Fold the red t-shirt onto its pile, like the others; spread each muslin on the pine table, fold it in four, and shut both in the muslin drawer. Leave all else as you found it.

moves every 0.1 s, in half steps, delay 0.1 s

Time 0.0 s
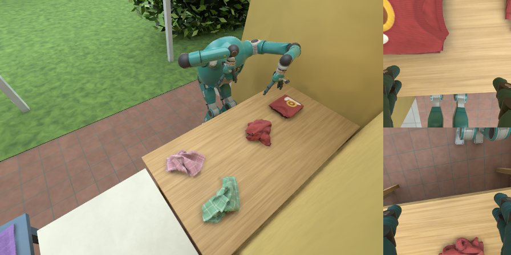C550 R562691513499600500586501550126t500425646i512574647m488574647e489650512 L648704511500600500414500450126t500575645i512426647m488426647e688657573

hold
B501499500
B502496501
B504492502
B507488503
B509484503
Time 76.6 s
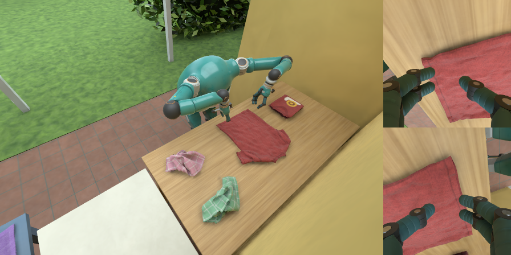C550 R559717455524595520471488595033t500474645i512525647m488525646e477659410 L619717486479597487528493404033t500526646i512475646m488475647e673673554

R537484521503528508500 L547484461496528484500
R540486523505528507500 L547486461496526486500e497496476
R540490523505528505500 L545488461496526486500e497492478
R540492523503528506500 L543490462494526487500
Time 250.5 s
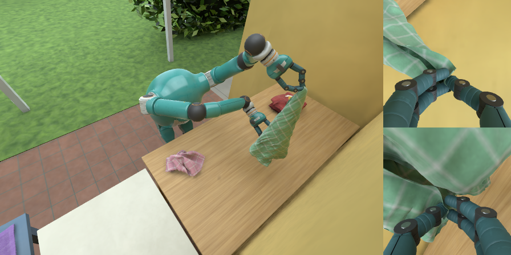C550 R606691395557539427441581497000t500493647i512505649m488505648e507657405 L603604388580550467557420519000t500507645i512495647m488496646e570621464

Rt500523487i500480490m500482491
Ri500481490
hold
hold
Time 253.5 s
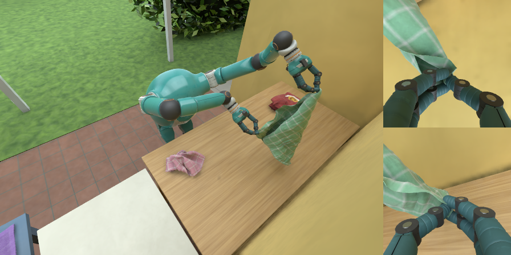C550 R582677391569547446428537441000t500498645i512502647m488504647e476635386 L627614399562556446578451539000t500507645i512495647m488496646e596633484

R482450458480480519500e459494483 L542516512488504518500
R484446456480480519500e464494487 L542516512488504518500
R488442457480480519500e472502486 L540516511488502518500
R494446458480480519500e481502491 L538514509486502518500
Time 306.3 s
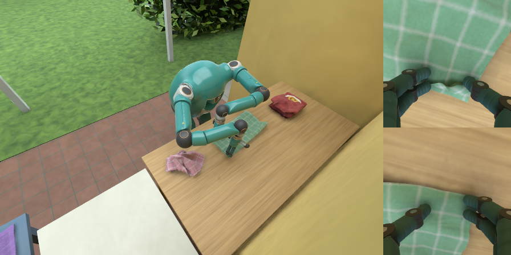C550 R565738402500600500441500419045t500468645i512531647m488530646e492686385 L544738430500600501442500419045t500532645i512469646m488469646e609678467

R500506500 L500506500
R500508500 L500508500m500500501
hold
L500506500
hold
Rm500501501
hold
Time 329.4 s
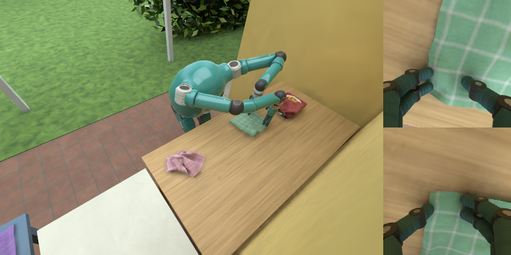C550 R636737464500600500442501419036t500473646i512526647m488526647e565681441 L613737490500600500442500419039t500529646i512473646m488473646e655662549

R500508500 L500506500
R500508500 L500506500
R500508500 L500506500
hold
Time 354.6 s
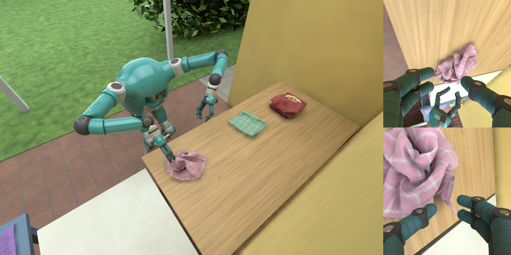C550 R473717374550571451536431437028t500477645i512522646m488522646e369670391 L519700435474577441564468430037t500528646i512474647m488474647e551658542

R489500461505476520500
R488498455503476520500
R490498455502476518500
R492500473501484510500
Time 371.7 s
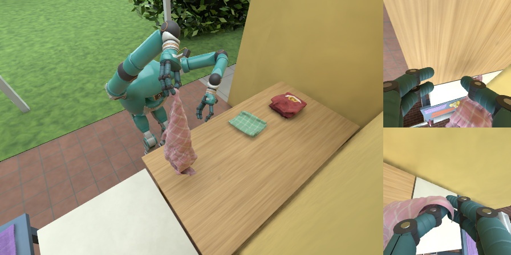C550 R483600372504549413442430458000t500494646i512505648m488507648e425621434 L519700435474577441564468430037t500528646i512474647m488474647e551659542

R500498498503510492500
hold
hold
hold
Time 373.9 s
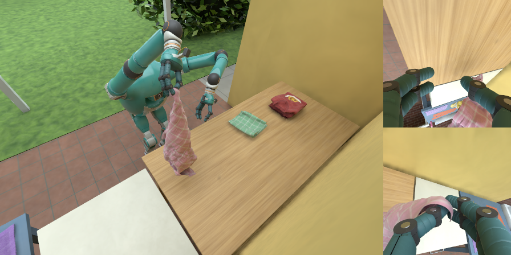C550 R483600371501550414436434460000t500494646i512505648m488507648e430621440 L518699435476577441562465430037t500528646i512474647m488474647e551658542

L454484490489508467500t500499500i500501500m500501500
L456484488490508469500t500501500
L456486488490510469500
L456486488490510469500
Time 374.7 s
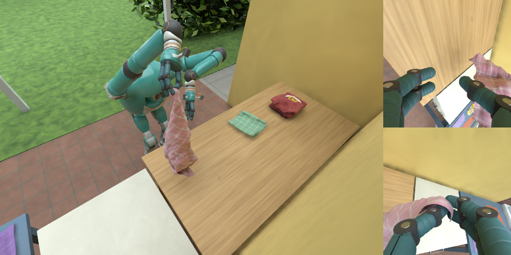C550 R482600371501550414436434460000t500494646i512505648m488507648e429621440 L499692429504572430524432431033t500526645i512476647m488475646e545648528

L462490485490510469500e474478457
L464490485490510471500e472482455
L463490483490508469500e469480454
L463492483490508469500e467480454
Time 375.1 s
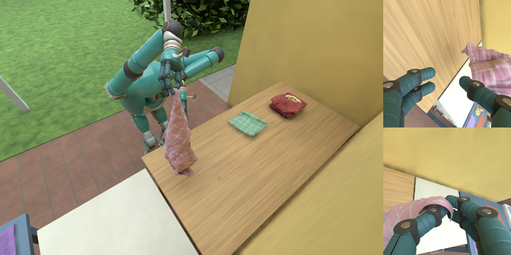C550 R482600371501550414436434460000t500494646i512505648m488507648e430621440 L491690425514564425502424435033t500526645i512476647m488475646e539643518

L463494483490510469500e466482456
L464492485488510469500
L466494485490510469500
L465494483496506468500
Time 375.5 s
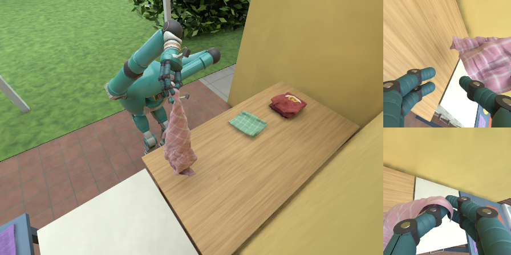C550 R482600371501550414436434460000t500494646i512505648m488507648e430621440 L483688421522554419479421442033t500526645i512476647m488475646e532639508

L465494481502500467500
L465494479505498467500e438484446
L467494478508498469500e442498446
L469494478507498467500e444508445
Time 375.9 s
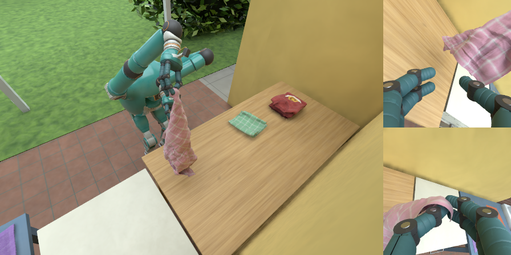C550 R482600371501550414436434460000t500494646i512505648m488507648e430621440 L476686417534549419460430441033t500526645i512476647m488475646e521635497

L470496476507496467500e444510449
L468496474507496467500e437502456
L468496474505498467500
L470496474505498467500
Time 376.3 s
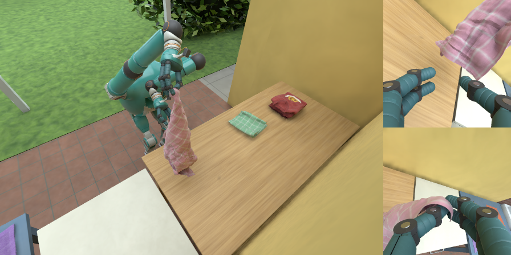C550 R482600371501550414436434460000t500494646i512505648m488507648e430621440 L470685411547543423446445436033t500526645i512476647m488475646e508636486

L474496473507496467500
L474496471508496469500
L474498471508498469500
L476498471507498467500
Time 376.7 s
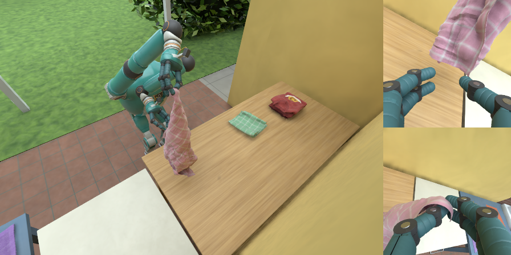C550 R482600371501550414436434460000t500494646i512505648m488507648e430621440 L464684405559535427437464432033t500526645i512476647m488475646e493635480

L476498471505498467500
L475498469505498467500
L477500469507498467500
L477500467507498467500
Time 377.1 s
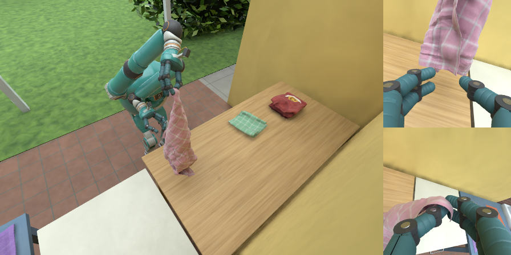C550 R482600371501550414436434460000t500494646i512505648m488507648e430621440 L459683399567523430431485429033t500526645i512476647m488475646e479637476

L479500469506498469500
L487502482503498481500
hold
L502500500
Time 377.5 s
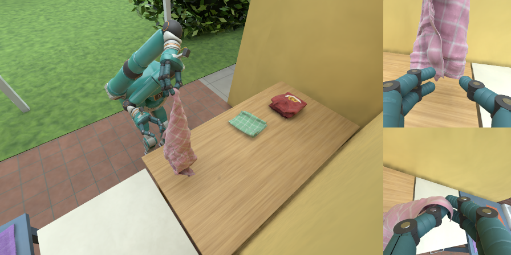C550 R482600371501550414436434460000t500494646i512505648m488507648e430621440 L456683393572514432431500427033t500526645i512476647m488475646e467642473

hold
L502500498
L509502493
L518502487
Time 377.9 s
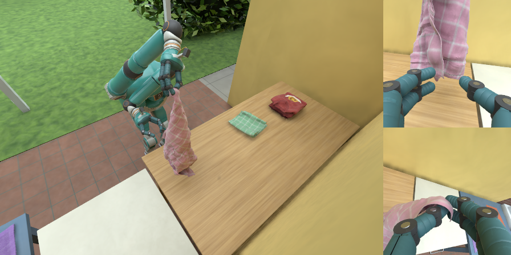C550 R482600371501550414436434460000t500494646i512505648m488507648e430621440 L457683393572514432431500428033t500526645i512476647m488475646e467642473

L522502485
L522504483
L522504483
L522502483
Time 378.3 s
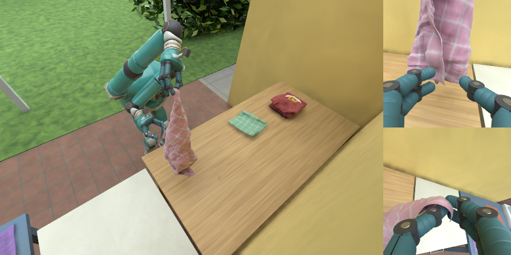C550 R482600371501550414436434460000t500494646i512505648m488507648e430621440 L461684390572514432431500427033t500526645i512476647m488475646e470642473

L522502483
L522504485
L513502490
hold
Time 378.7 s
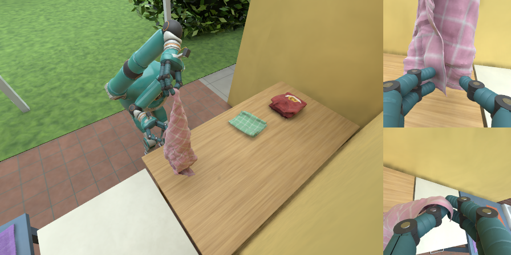C550 R482600371501550414436434460000t500494646i512505648m488507648e430621440 L466685386572514432431500427033t500526645i512476647m488475646e473644472

L500500500
hold
Lt500496500i500504500m500504500
Lt500495500i500505500m500505500
Lt500495500i500505500m500505500
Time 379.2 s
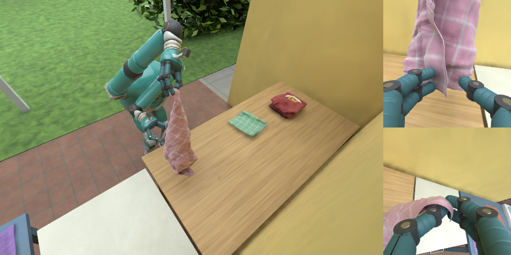C550 R482600371501550414436434460000t500494646i512505648m488507648e430621440 L466685386572514432431500428030t500524645i512477647m488477646e473644472

Lt500495500i500505500m500505500
Lt500495500i500505500m500505500
Lt500495500i500505500m500505500
Lt500495500i500505500m500505500
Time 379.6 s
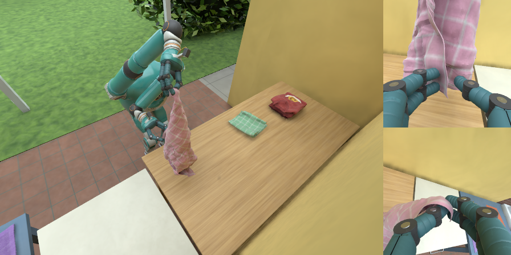C550 R482600371501550414436434460000t500494646i512505648m488507648e430621440 L466685386572514432431500428017t500518645i512483647m488483647e473644472

Lt500495500i500505500m500505500
Lt500495500i500505500m500505500
Lt500495500i500505500m500505500
Lt500495500i500505500m500505500
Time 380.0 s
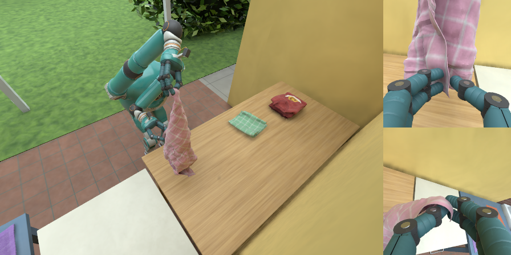C550 R482600371501550414436434460000t500494646i512505648m488507648e430621440 L466685386572514432431500428007t500512645i512488647m488488647e473644472

Lt500495500i500505500m500505500
Lt500495500i500505500m500505500
Lt500495500i500506500m500505500
Lt500495500i500506500m500506500
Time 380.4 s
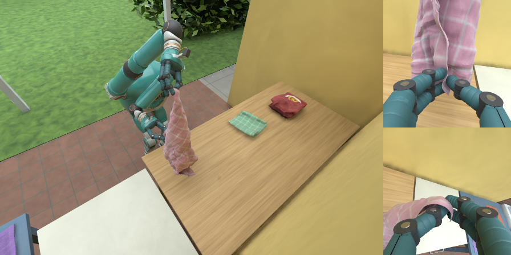C550 R482600371501550414436434460000t500494646i512505648m488507648e430621440 L466685386572514432431500428000t500507646i512494647m488494647e473644472

Lt500495498i500505498m500504498
Lt500487493i500512494m500511495
Lt500479489i500517491m500516492
Lt500478488i500519491m500518492
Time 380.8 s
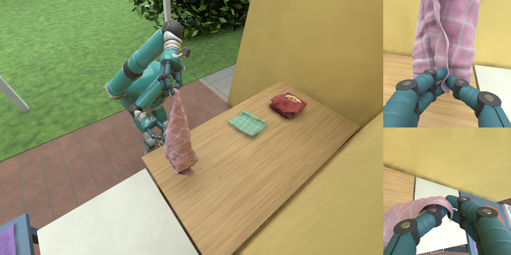C550 R482600371501550414436434460000t500494646i512505648m488507648e430621440 L466685386572514432431500428000t500506646i512495648m488496647e473644472

Li500518491m500516492
hold
hold
hold
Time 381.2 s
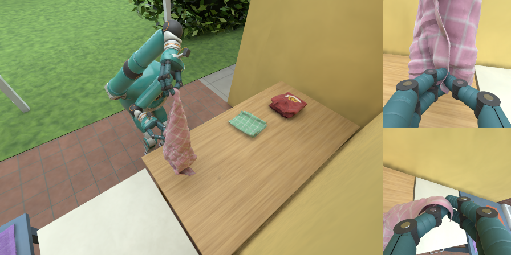C550 R482600371501550414436434460000t500494646i512505648m488507648e430621440 L466685386572514432431500428000t500504646i512495648m488498647e473644472

hold
hold
hold
hold
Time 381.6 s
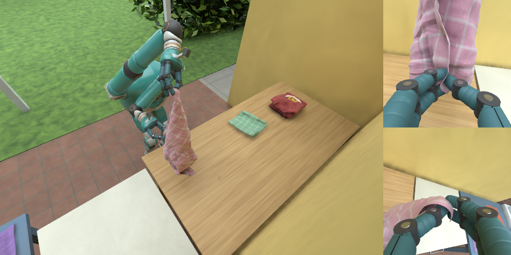C550 R482600371501550414436434460000t500494646i512505648m488507648e430621440 L466685386572514432431500428000t500504646i512495648m488498647e473644472

hold
hold
hold
hold
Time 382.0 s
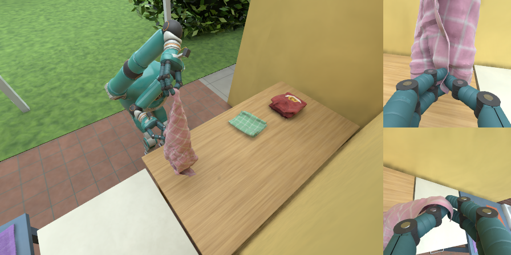C550 R482600371501550414436434460000t500494646i512505648m488507648e430621440 L466685386572514432431500428000t500504646i512495648m488498647e473644472

hold
hold
hold
hold
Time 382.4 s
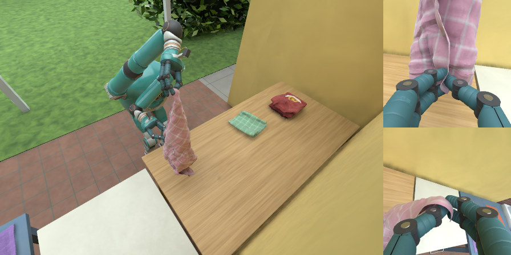C550 R482600371501550414436434460000t500494646i512505648m488507648e430621440 L466685386572514432431500428000t500504646i512495648m488498647e473644472

hold
R499508496500490500500 L521496521506510499500e546482510
R497518490500482500500 L542492541510518501500e592464525
R494522487502480500500 L555490545510522503500e608464535
R497522490502478502500 L555490545512522502500e613478541
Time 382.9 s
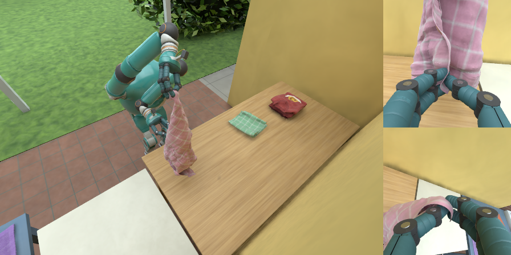C550 R482602370509550414440434455000t500494646i512505648m488507648e423621431 L472684392565518426425503434000t500504646i512495648m488498647e482640475

R497520492502478502500 L554486543512522502500e606482548
R497520490502480500500 L554484539510522503500
R496518488502480500500 L553484535510520503500
R499520490502480500500 L553484533512520500500e596500563
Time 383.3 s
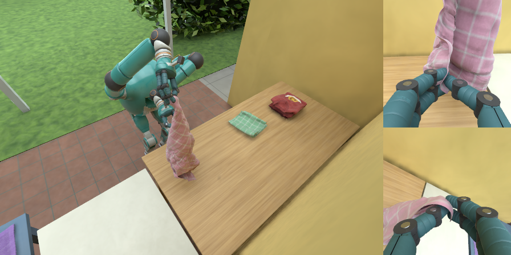C550 R482606368520551417447434447000t500494646i512505648m488507648e413624420 L482681400553524419416506446000t500504646i512495648m488498647e505635486

R501520490502480502500 L553482531512520498500e590506566
R501520490502480502500 L556482528512518496500e574502568
R501518490502482502500 L554480523513516492500e566508566
R499518490500484502500 L555478519512514488500e557514561
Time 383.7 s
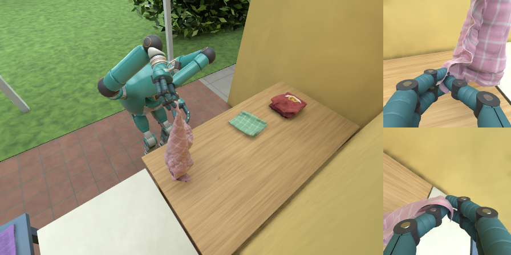C550 R482611366532553421457434438000t500494646i512505648m488507648e406628413 L493678407541531414409510460000t500504645i512495648m488497647e523634501

R501518490498486502500 L557474514512512486500
R501518490498486502500 L558470512511512488500
R501518492501484504500 L560466510511512488500e536510558
R501518492501484504500 L559466506512514488500e534514554
